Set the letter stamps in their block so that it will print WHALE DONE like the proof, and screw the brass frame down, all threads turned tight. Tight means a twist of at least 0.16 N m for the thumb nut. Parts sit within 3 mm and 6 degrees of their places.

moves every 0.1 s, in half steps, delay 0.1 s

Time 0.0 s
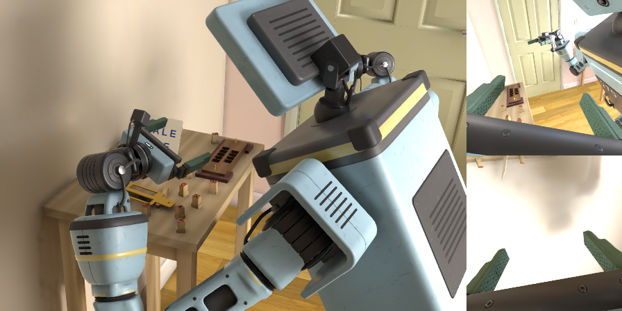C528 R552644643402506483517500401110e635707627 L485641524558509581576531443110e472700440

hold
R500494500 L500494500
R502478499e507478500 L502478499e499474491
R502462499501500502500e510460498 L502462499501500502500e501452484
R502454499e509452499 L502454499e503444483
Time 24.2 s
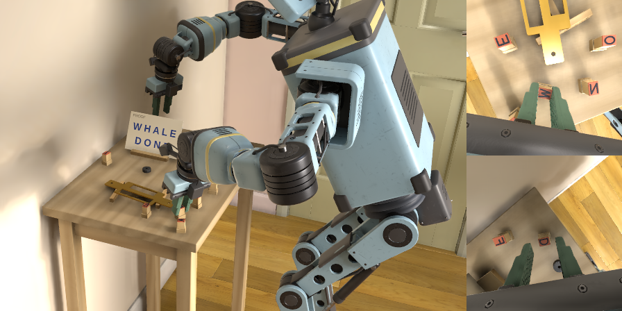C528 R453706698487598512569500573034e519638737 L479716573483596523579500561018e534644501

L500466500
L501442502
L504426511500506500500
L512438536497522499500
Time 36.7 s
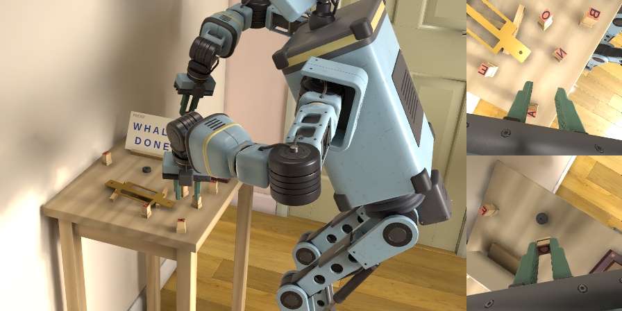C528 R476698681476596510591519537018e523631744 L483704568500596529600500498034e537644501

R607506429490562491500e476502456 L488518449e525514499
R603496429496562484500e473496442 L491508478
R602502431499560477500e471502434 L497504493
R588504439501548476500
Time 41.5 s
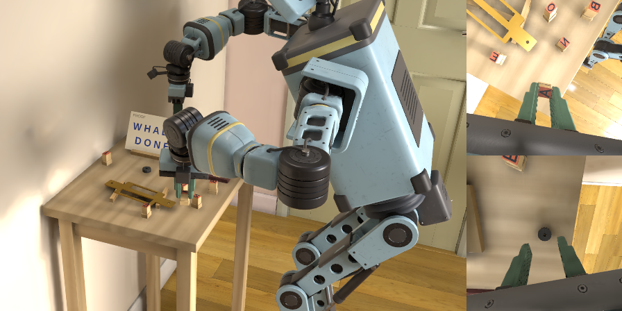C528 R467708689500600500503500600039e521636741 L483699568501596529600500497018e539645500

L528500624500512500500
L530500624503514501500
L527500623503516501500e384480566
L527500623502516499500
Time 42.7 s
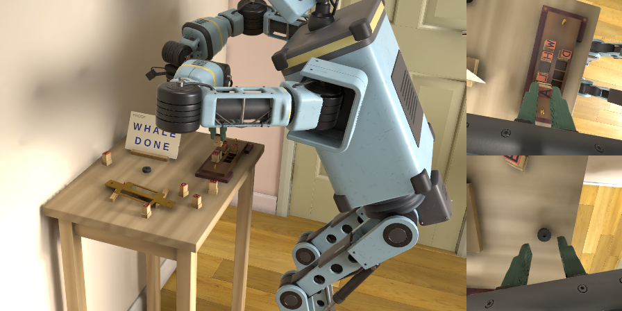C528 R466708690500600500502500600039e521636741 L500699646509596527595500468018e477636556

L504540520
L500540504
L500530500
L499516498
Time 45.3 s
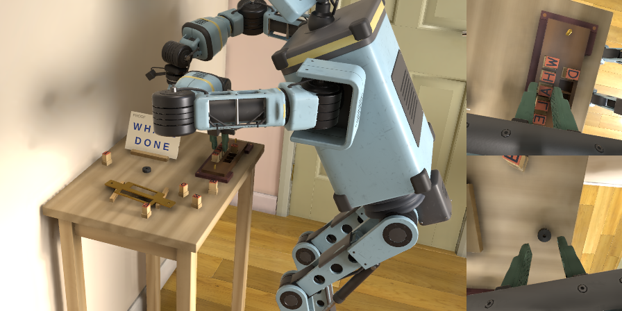C528 R466708689500600500502500600039e521636741 L501711652510596528595500468022e475643564

R500500500 L479472452497464503500
L468490426497444503512
L457500403499430503500
L449502389498422501500e553502390
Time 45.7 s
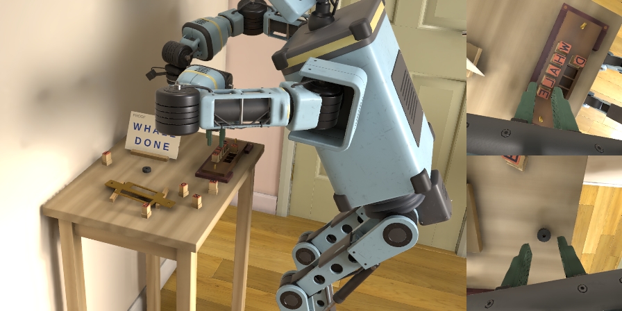C528 R466708690500600500502500600039e521636741 L497705642501596527600501493030e478639553

L449502383497418497500e562496396
L450500384495420493500
L452502390494422491500
L456504399492428490500
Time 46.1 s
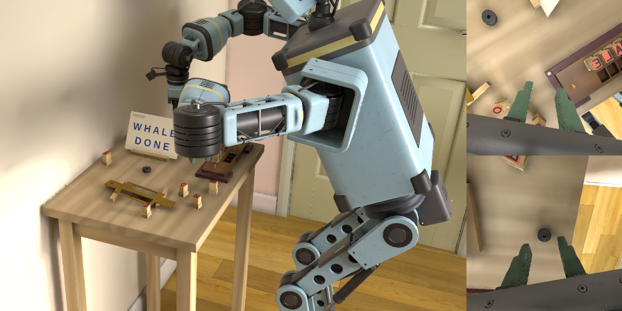C528 R467708689500600500502500600039e521636741 L486705618487597521586500550034e491640530

L469510428493448492500
L480514454494466496500
L490512480497484497500
hold
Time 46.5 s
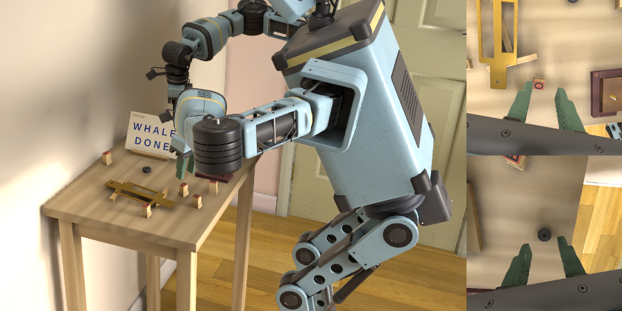C528 R466708689500600500502500600039e521636741 L479707601486598511559499581034e501642520

L500500500500500500500
hold
hold
L498506501
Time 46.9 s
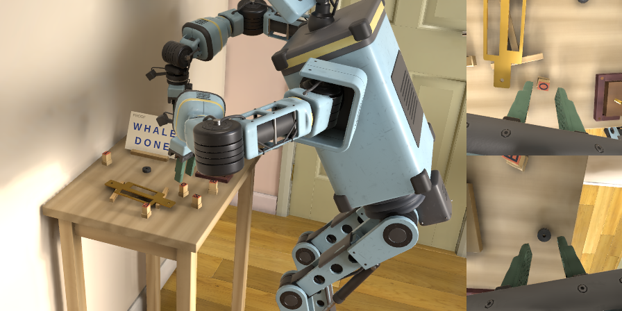C528 R466708689500600500502500600039e521636741 L479707600486599510557499582034e501642520

L498516501500498500500
L500528500
L500536500e494504507
L500532500
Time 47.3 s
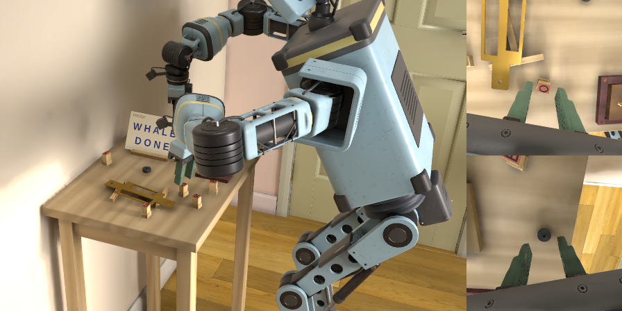C528 R466708689500600500502500600039e521636741 L479711600486599510556499583034e500643520

L500520500500500500488
L500510500
hold
hold
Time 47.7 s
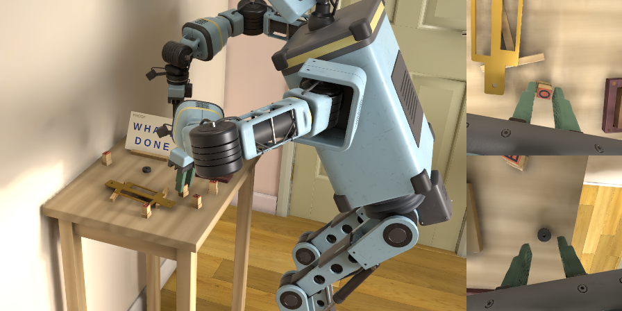C528 R466708689500600500502500600039e521636741 L479716600486599510556499583022e500644521

L500500500500500500491
hold
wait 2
L502498499500500500494
L502486499
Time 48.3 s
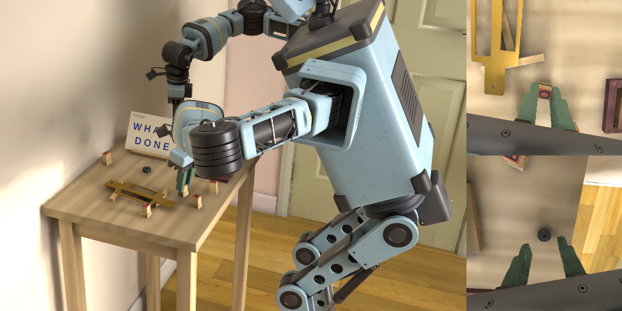C528 R466708689500600500502500600039e521636741 L479716600486599510556499583018e500644521

L500468500
L501442502500502500500
L506428509500506500500
L518440529497522499500
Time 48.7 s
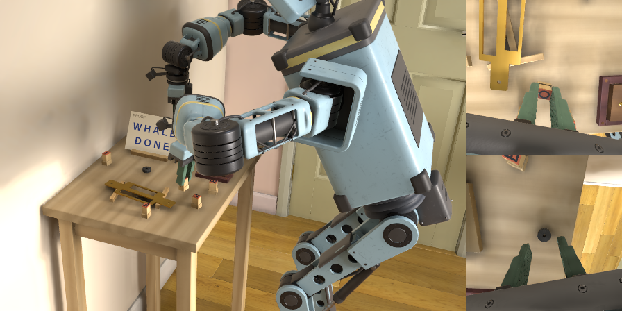C528 R466708689500600500502500600039e521636741 L479709600486599510556499583018e501642520

L533462556496540500500
L550482583495560498500e436478573
L562496602497574497500e428478594
L568500611499580498500e429482612
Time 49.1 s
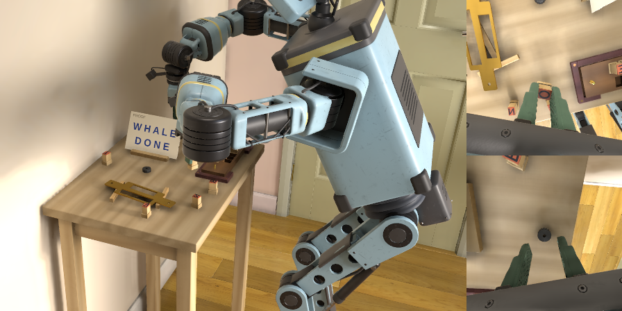C528 R466708689500600500502500600039e521636741 L486699612490599511577501563018e492637529

L572500616501582497500
L570500612502580499500
L567502609504578500500
L556504592504568500500e472500604
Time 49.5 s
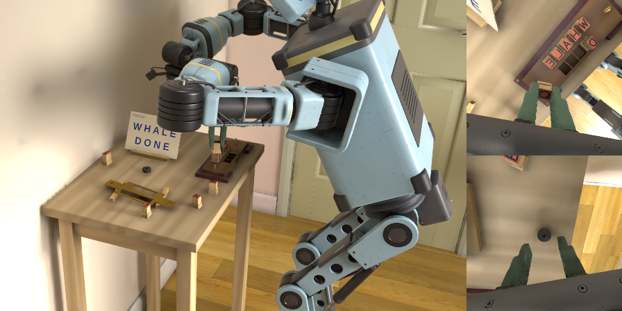C528 R466708689500600500502500600039e521636741 L500699636499599514600500508018e478635555

L543510569506552498500
L524526540504528499500
L510544515502512499500
L501540504
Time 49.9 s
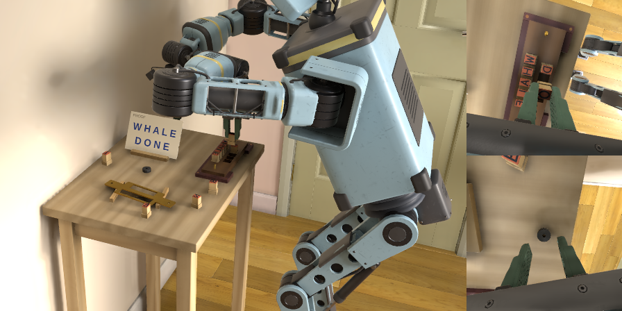C528 R467708690500600500502500600039e521635740 L510702651506599516595499469018e474637573

L500528500
L500514500
hold
hold
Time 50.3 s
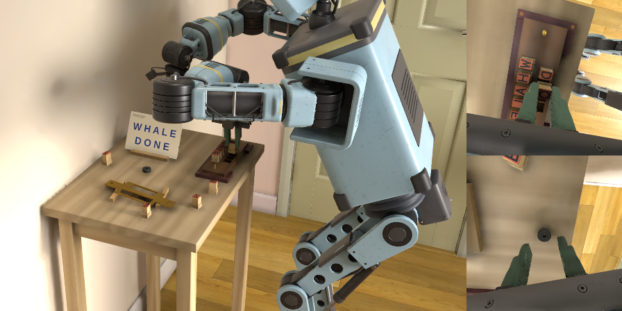C528 R466708689500600500502500600039e521635740 L510709652506598517595500467018e474641574

hold
L498500501
L498504501
L498508501
L498510501
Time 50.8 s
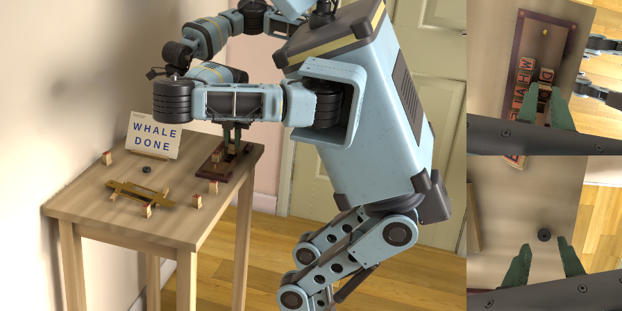C528 R466708689500600500502500600039e521635740 L510709652506598517595500468018e474641574

L501510502
L500510500
L498510501
L496512500
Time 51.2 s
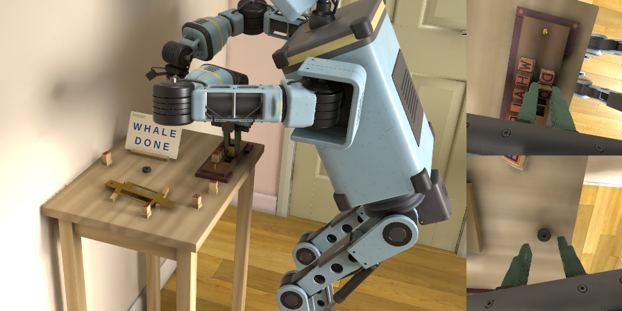C528 R466708689500600500502500600039e521635740 L510711652506598517595500467018e474643575

L496512501
L496510501
L496508501
hold
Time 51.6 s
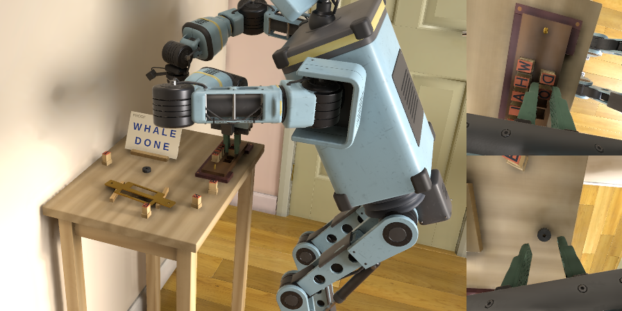C528 R467708689500600500502500600039e521635740 L510713652507598516595499468018e474644575

hold
L496502500499500503510
L496498500499500503504
L498484501
L497472499e499478496
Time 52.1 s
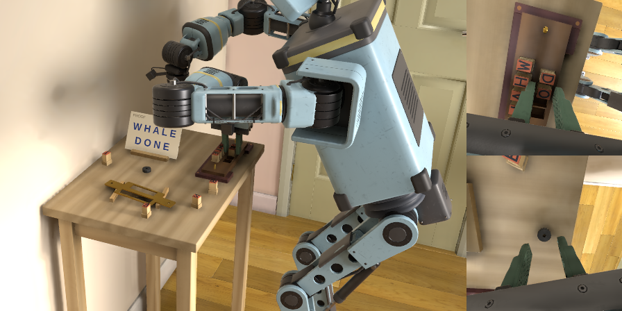C528 R467708689500600500502500600039e521635740 L510713652506599516595499467023e474644575

L499462492e500470489
L496460480e502472473
L484472455502504499500e509482436
L475492426504506499512e519496398
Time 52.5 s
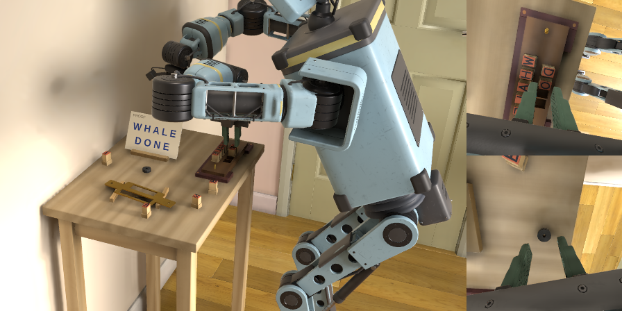C528 R466708690500600500502500600039e521636741 L509706650506599516595500468022e474639572

L467500401504508499500e536504369
L463500386504510499500e557508350
L461500380506512498500e578508350
L461502380506512498500e594508357
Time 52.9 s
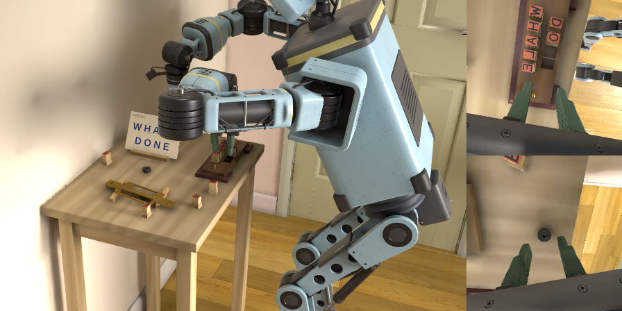C528 R466708689500600500502500600039e521636741 L502705630508598519592500462034e482639545

L461500380506512498500e605508374
L461500382504512499500
L464502387504510499500
L466504399504508499500
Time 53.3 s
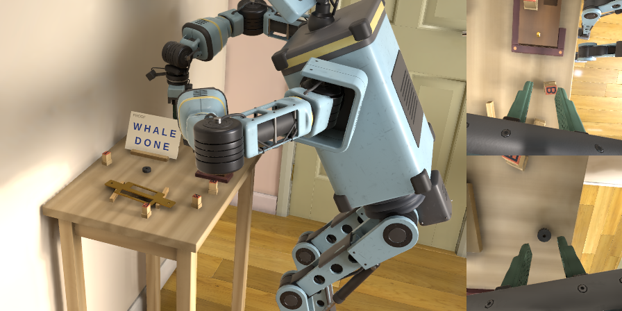C528 R467708689500600500502500600039e521636741 L494705604512597523589500454034e504641517

L474510424
L483514453500504500500
L492510480
L498504494
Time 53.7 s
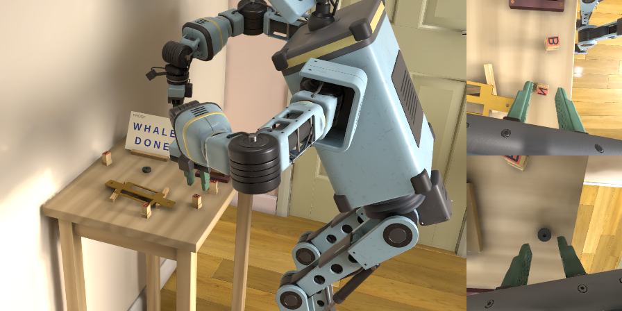C528 R466708689500600500502500600039e521636741 L489707588513596525587501450034e519643507

hold
hold
L500508500
L498516501
L498528501
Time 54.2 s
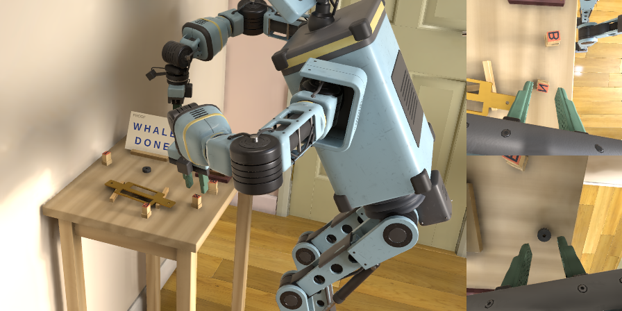C528 R466708689500600500502500600039e521636741 L489708587513596524587500450034e519644507

L498536501500502500500
L500532500
L500522500500500500488
L500512500
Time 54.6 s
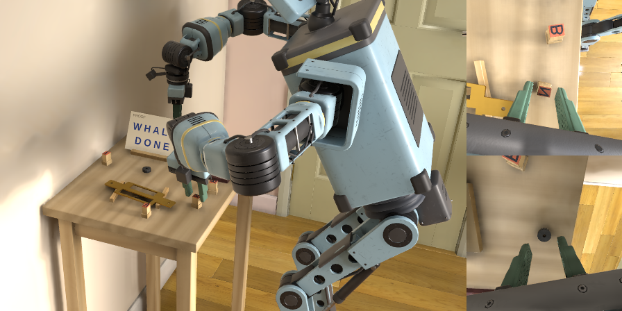C528 R466708689500600500502500600039e521636741 L489714587514596524586500449034e518645508

hold
hold
L500498500500500500491
hold
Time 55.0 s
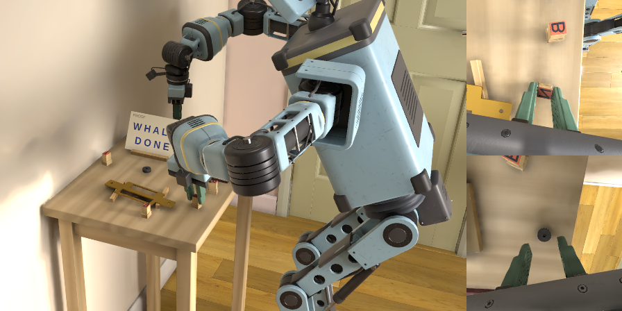C528 R466708689500600500502500600039e521636741 L489716587514596524586500449022e517645508

hold
hold
L500498500500500500494
L500484500
L500466500
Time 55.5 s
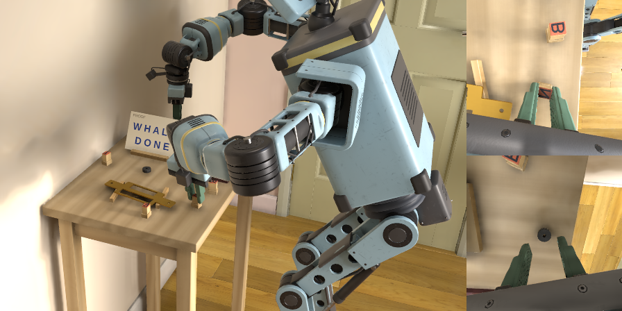C528 R466708689500600500502500600039e521636741 L489715587514596524586500449018e517645508

L501442504
L504428511
L514440535500498500500
L523462564500494500500e451482528
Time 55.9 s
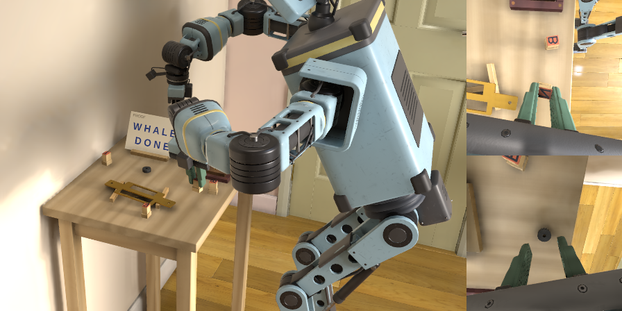C528 R466708689500600500502500600039e521636741 L489702589513596524586501450018e518643508

L532484597500492500500e421480551
L537494619500490500500e399480575
L542500627502486499500e393484594
L544500631502484499500e393484616
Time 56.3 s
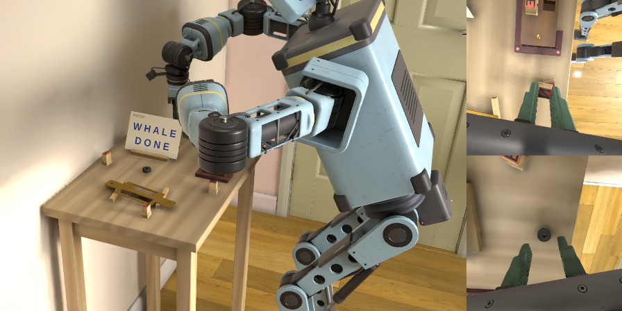C528 R466708689500600500502500600039e521636741 L496699610512596524590500456018e503639518

L545500629502486499500e403488634
L542500627502486499500e416486641
L537504608502490499500
L529508588502492499500
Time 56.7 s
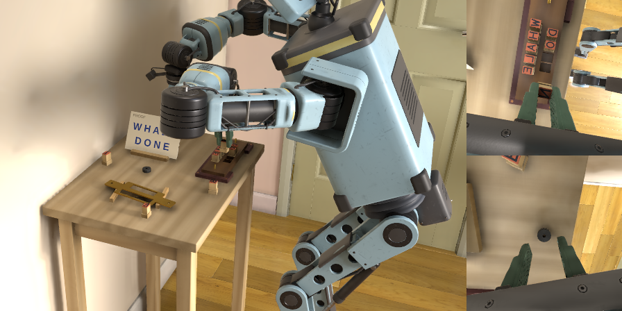C528 R466708690500600500502500600039e521636741 L505699637509596525594500465018e482636546

L516526552
L506540521
L500540504
L500530500
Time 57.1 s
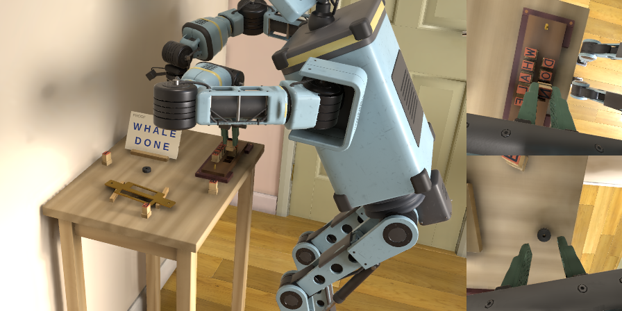C528 R466708689500600500502500600039e521636741 L509705647509596526595500468018e476639562

L500516500
hold
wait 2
L499504498
L499508498
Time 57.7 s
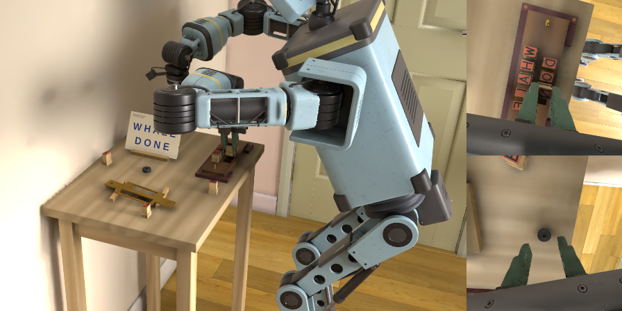C528 R466708689500600500502500600039e521636741 L508708647509596526595500468018e476642562

L500510500
L500510500e500500504
L500510500e500500504
L498510501e500500504
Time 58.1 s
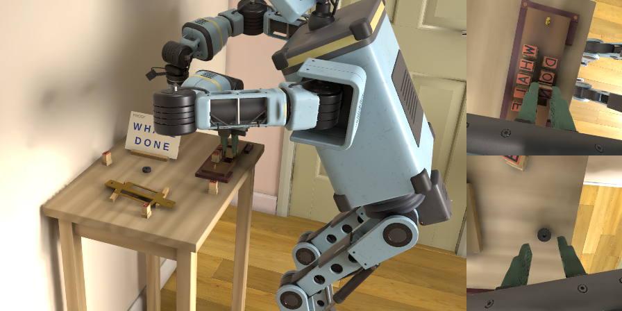C528 R466708689500600500502500600039e521636741 L508710647509596526595500468018e476643562

L498512501e500506500
L498512501
L498512501
L498510501
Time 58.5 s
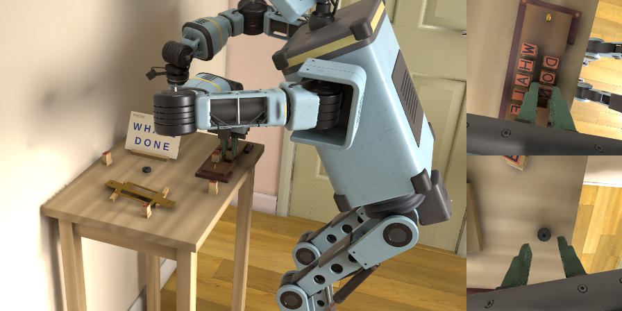C528 R466708689500600500502500600039e521636741 L509713647509596526595500467018e476644563

L498506501498498501500
hold
L498502501500500500500
hold
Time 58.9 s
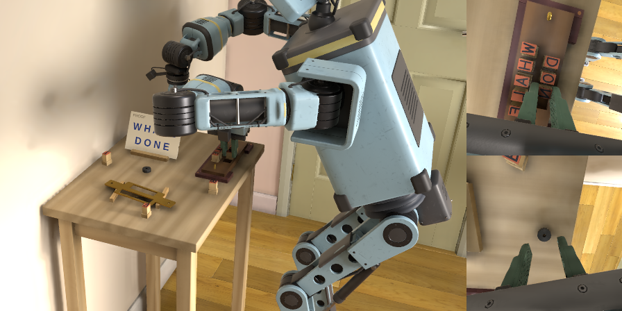C528 R467708689500600500502500600039e521636741 L509714647509596525595500468018e475644563

hold
L498500501500500500510
L498496501500500500504
L498484501
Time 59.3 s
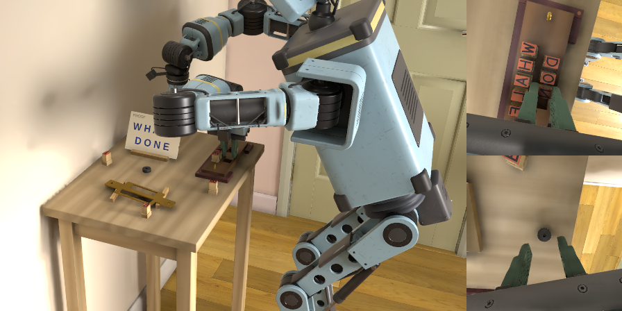C528 R467708689500600500502500600039e521636741 L509714647509596526595500468018e475644563

L497470499
L494460491500504504500
L487460479499512509500
L467476451500524517500
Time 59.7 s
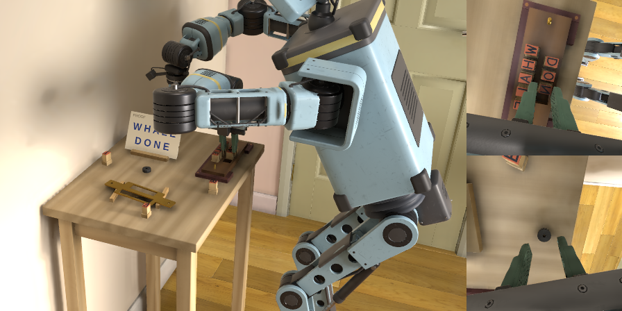C528 R466708690500600500502500600039e521636741 L507708646508596526594501467022e476641562

L446492425500538528512e532476412
L434500404497552536500
L428498395492560540500
L425498392487564537500
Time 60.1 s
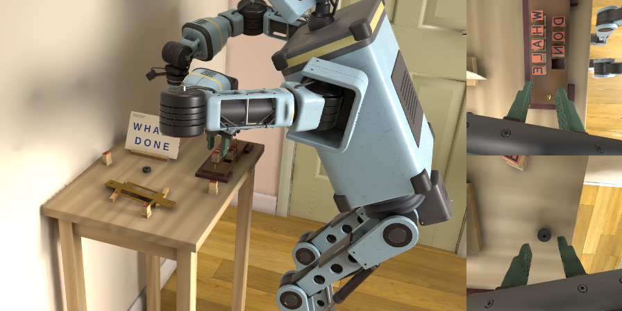C528 R466708689500600500502500600039e521636741 L497705632497597525580518443034e482636544

L428500395485564532500e575500401
L428502395483562526500e576504416
L430500399479560523500e571508429
L430500399477560518500e564512444
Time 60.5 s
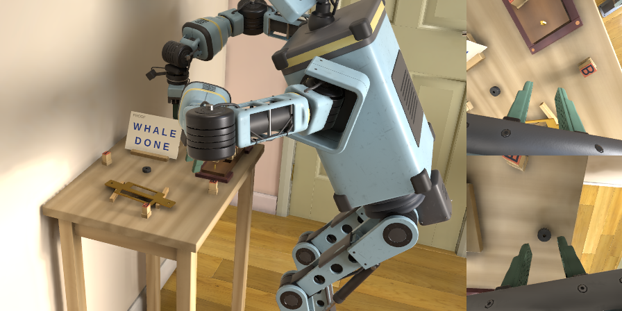C528 R466708689500600500502500600039e521636741 L482705609484597521540525412034e499637522

L430500401475560514500e554510457
L432500400474560510500e545508467
L432502400474560506500e532508478
L443506417479548502500e516504487
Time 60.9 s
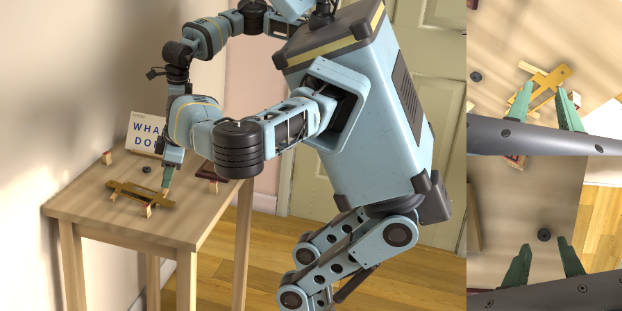C528 R466708689500600500502500600039e521636741 L467705587481597512495511401034e511639512

L463512444485532500500
L479512470491518499500
L491508488496508500500
hold
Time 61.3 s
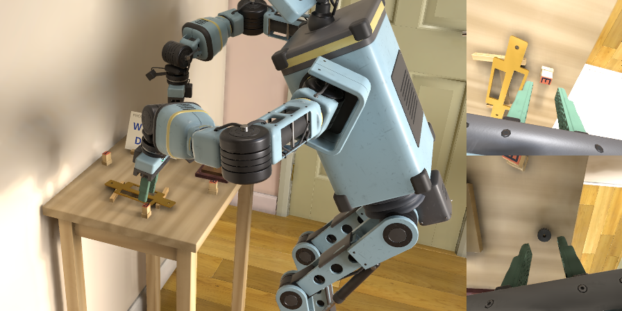C528 R466708689500600500502500600039e521636741 L458707573484598506469501405034e514640510

hold
hold
L501506502
L501516502
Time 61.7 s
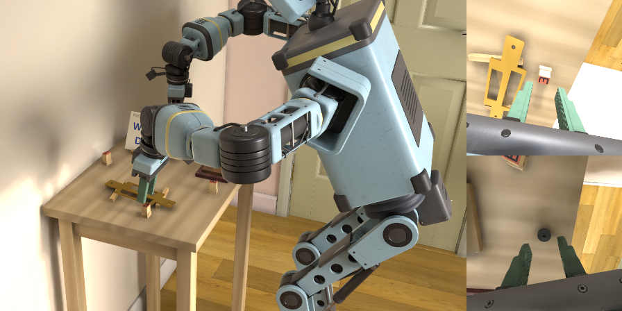C528 R466708689500600500502500600039e521636741 L457707573484598506468500405034e514640510

L501528502
L501536502
L501532502
L500522500500500500488
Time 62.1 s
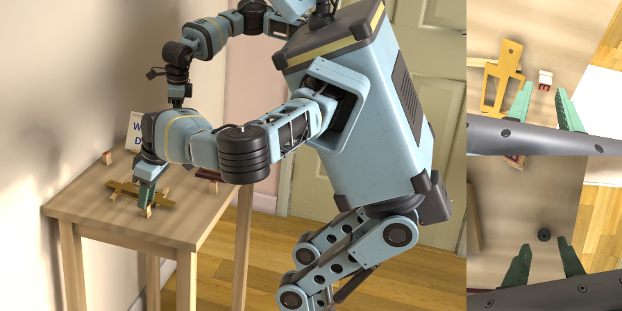C528 R466708689500600500502500600039e521636741 L458713574484598506468500405034e513641511

L500510500
hold
hold
L500500500500500500491
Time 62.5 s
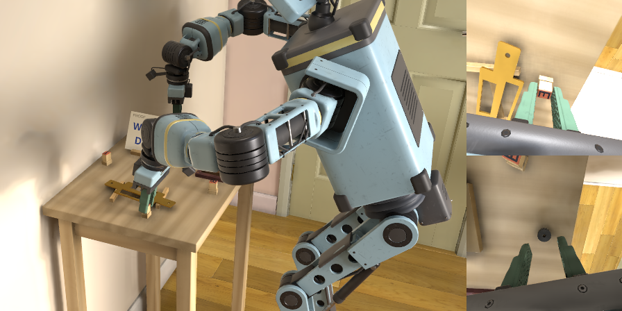C528 R466708689500600500502500600039e521636741 L458716574484598506468500405022e512641511

hold
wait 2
L500498500500500500494
L499486498
L500468500
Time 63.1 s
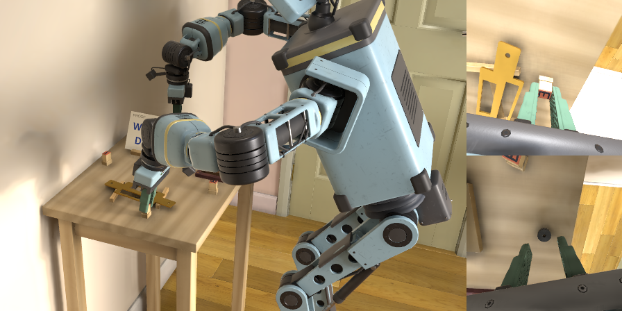C528 R466708689500600500502500600039e521636741 L458715574484598506468500405018e512641511

L503446501
L505430507500496500500
L518438523501486497500
L533458545500472496500
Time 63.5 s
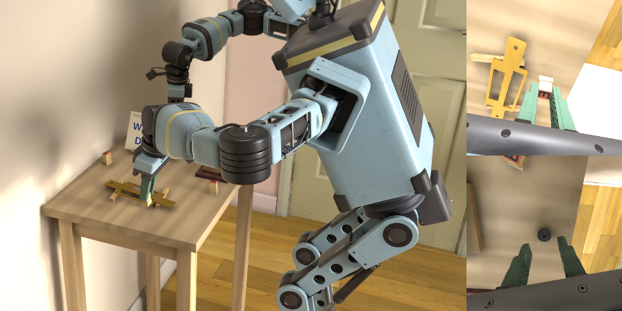C528 R466708689500600500502500600039e521636741 L458705574483598506469500405018e514640510

L550480571500456496500e457476532
L561494588501444493500e439472548
L568502594501438493500e429468560
L568504589500438496500
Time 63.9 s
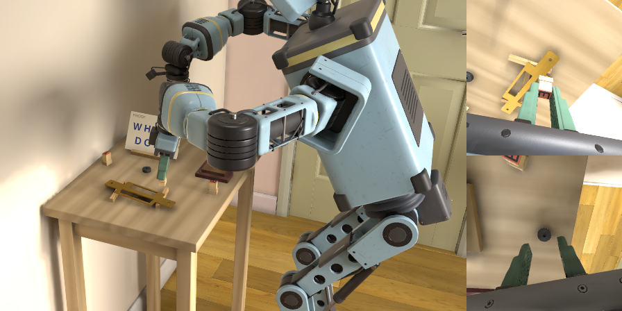C528 R466708689500600500502500600039e521636741 L468699588485599501499501400018e505635517

L566500590501436497500
L568500594501434497500
L568500595501434497500e429472619
L569500597499434498500
